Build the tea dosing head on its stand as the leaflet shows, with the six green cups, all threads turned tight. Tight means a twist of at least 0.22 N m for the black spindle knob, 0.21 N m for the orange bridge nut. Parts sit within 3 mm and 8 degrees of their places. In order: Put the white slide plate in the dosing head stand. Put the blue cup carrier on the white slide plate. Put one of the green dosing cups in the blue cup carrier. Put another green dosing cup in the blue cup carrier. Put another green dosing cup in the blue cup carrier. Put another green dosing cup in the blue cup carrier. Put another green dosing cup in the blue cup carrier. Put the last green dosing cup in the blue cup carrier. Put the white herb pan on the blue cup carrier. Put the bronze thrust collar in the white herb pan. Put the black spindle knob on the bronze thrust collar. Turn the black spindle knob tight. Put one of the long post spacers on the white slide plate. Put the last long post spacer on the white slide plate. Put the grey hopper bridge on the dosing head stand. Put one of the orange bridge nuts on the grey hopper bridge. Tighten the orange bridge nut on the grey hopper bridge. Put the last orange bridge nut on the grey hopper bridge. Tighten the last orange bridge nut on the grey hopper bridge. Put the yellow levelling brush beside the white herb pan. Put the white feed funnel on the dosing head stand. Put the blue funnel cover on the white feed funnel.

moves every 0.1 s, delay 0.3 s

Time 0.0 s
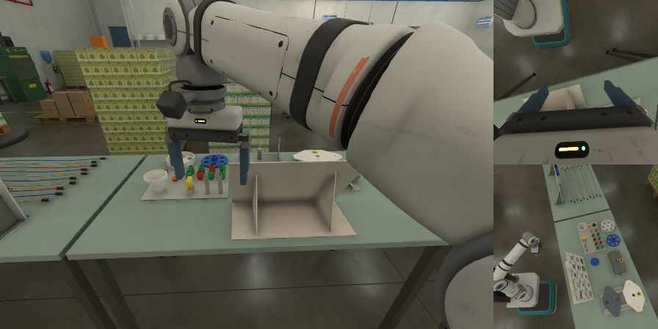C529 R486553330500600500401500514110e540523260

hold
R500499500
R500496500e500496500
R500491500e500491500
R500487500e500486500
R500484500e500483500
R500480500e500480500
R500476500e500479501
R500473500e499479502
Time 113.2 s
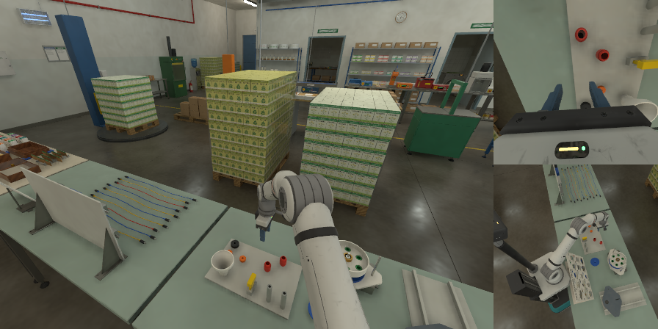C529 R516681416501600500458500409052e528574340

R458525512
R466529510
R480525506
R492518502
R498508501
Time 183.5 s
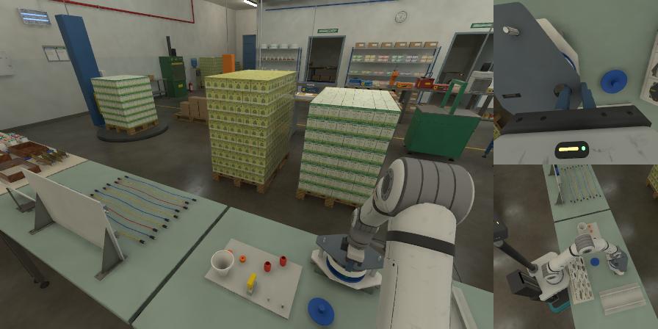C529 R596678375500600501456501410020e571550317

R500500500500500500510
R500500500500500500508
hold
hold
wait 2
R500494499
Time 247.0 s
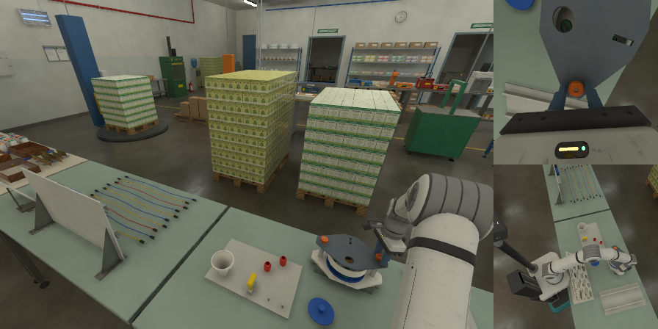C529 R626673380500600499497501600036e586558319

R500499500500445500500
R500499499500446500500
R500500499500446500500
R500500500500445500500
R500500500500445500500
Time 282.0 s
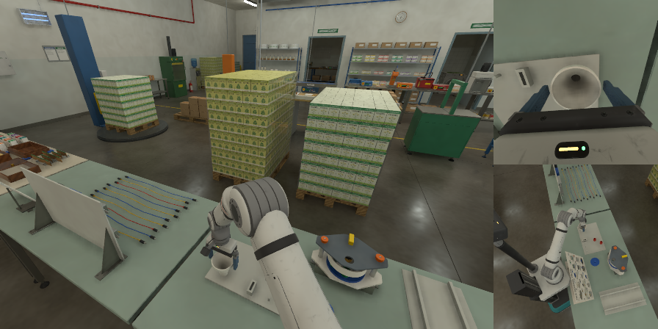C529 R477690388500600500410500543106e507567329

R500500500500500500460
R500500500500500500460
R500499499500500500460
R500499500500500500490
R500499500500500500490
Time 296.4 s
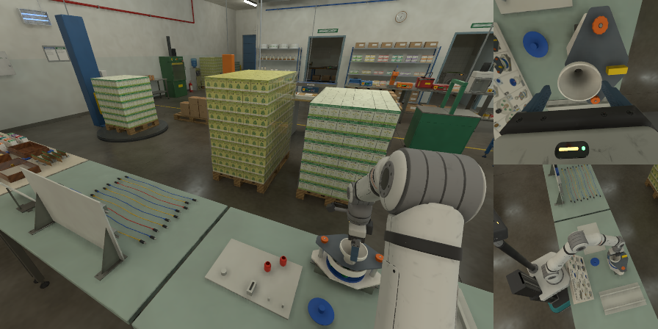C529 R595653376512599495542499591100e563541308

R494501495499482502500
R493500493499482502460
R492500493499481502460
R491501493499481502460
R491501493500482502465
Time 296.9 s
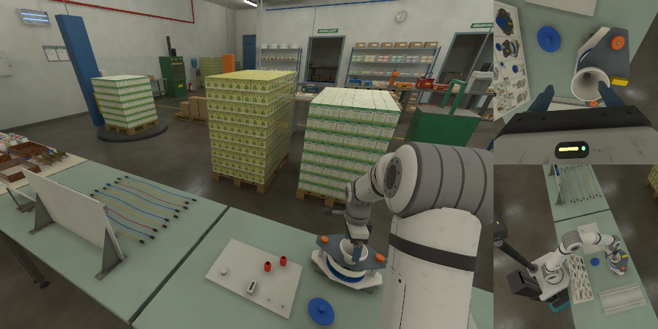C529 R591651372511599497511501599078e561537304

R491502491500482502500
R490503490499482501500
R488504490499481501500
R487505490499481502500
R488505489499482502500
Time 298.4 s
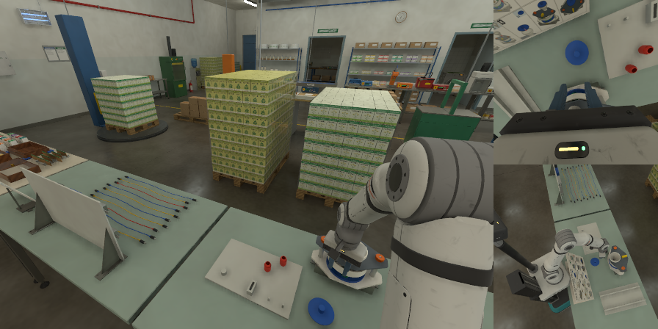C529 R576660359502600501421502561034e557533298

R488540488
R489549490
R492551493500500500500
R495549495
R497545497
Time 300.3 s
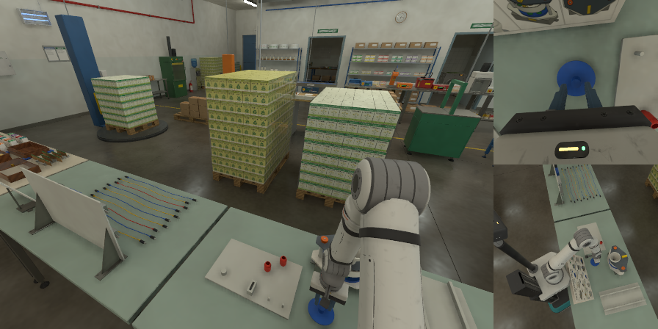C529 R569699352500600500410500543034e562553324

R500509500
hold
R500501499
R500500499500500500466
hold
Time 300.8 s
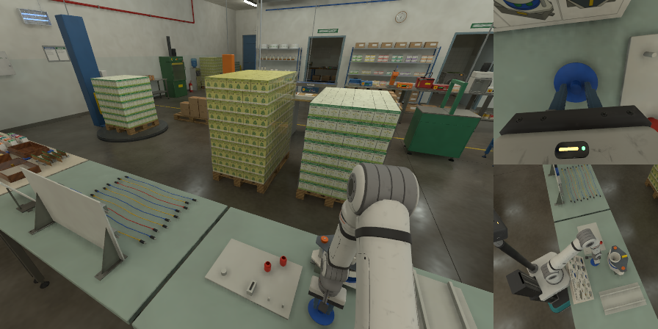C529 R569706352500600500410500543034e563558328

hold
hold
hold
hold
hold
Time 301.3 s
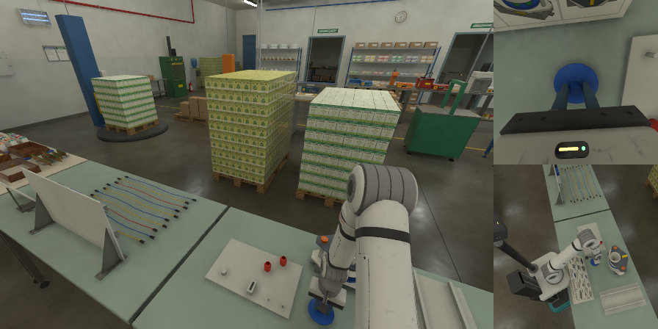C529 R569706352500600500410500543021e563558329

hold
R500491500
R500482500
R500469499
R501458500
R502449502
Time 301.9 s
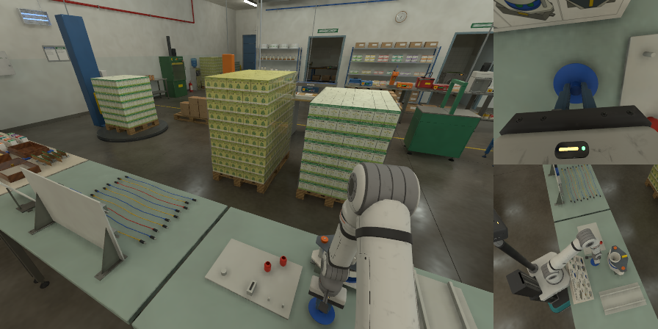C529 R569704352500600500410500543020e563557328

R503446503
R505445504
R507446506
R510447509
R514449512
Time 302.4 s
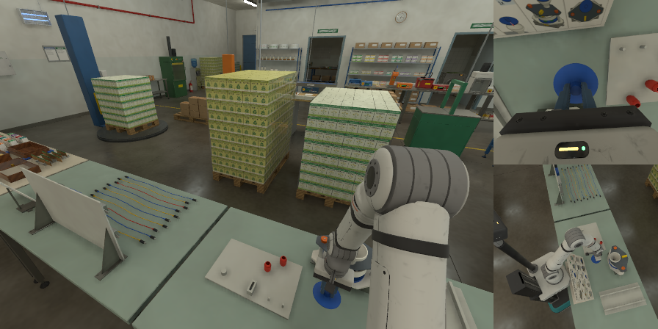C529 R570679353500600500410500543020e559541311

R520454518
R526461524
R533475531
R538490536
R539499536
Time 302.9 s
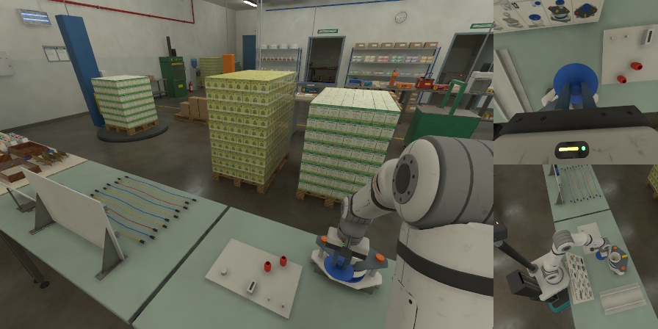C529 R578652360500600500410500543020e557532295

R535502532
R524506522
R513508512
R504506504
R501502501
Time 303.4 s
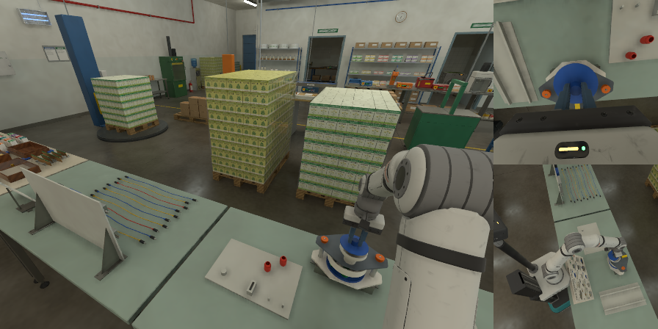C529 R597649378500600499410500543020e567540307

R500500500500499500500
R500499500
hold
hold
hold
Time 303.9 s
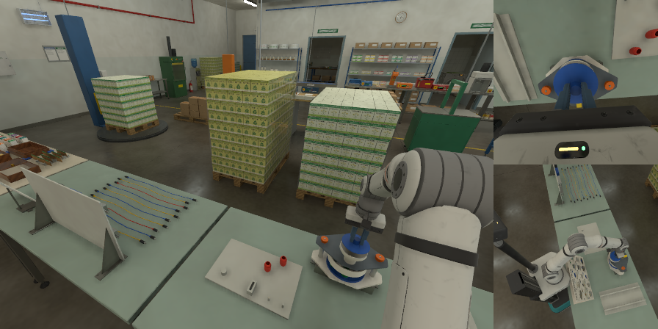C529 R599650380500600500410500543020e568542308

hold
R499504500
R499508500
R500510500
R500511500
R500509500
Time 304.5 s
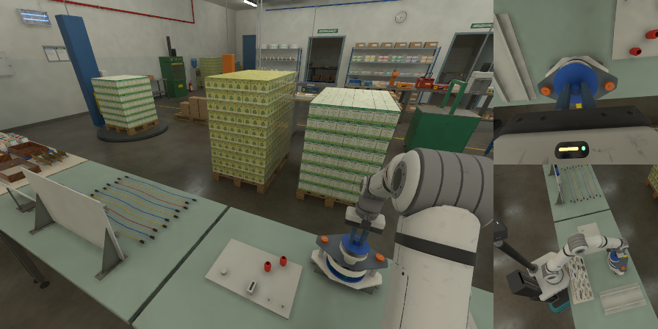C529 R598652380500600500409500542020e568542309

R500506500
R500503500
hold
hold
R500500500500500500512
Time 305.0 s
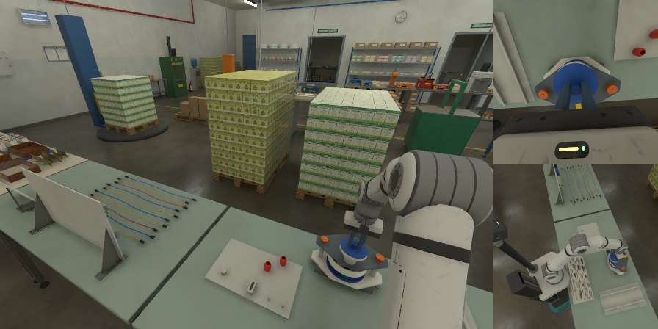C529 R598656380500600500409500542020e569544311

hold
hold
hold
hold
hold
hold
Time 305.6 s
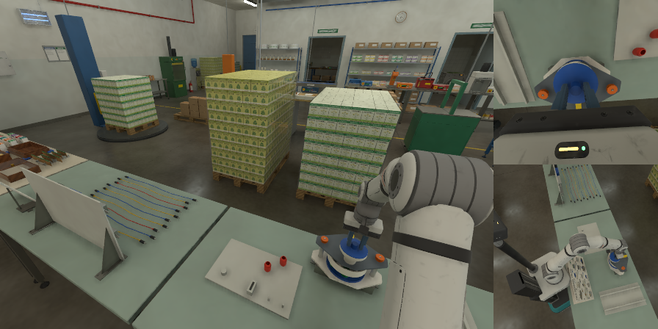C529 R598656380500600500409500542032e569544311

R500493499
R500485500
R497473501
R491465504500500500540
R478466510500500500540
R466473516500500500540
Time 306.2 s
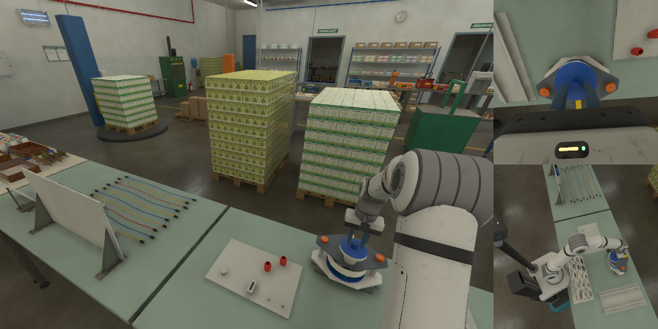C529 R598650380500600500409500542032e567542308

R458481521500500500540
R456487522499500500540
R458490521499500500540
R462492518500500501540
R472494513501500501540
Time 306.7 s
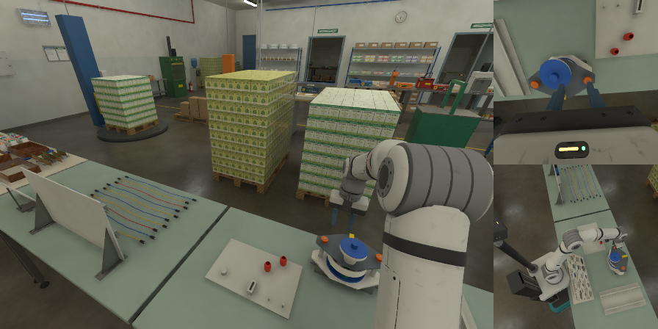C529 R580636389501600500409501543051e558539308

R483496508501500500540
R493498504500500500532
R498499501
hold
hold
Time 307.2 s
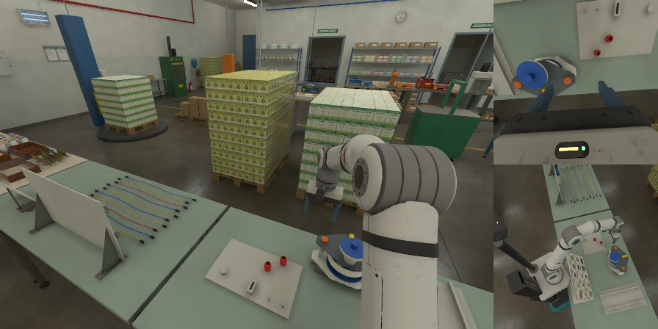C529 R567633395501600500410501543096e553540310

hold
hold
hold
hold
hold
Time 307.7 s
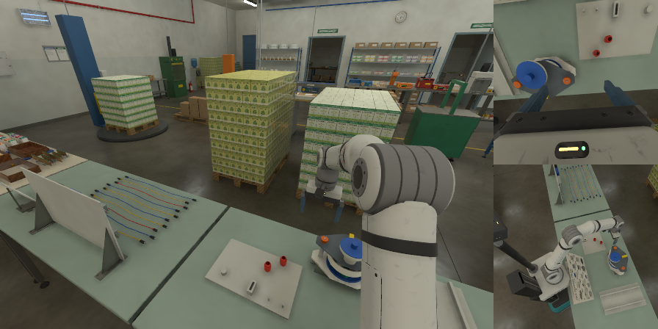C529 R567633395501600500410501543110e553540310

hold
hold
hold
hold
hold
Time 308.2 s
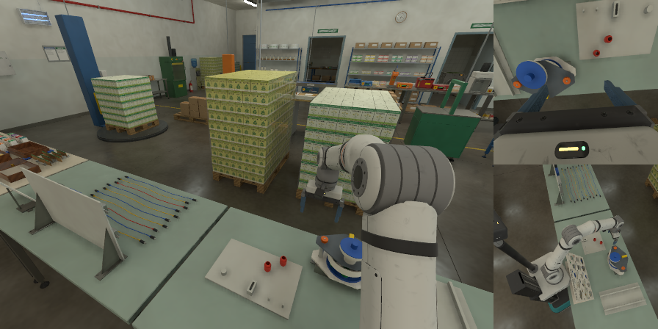C529 R567633395501600500409501543110e553540310

done
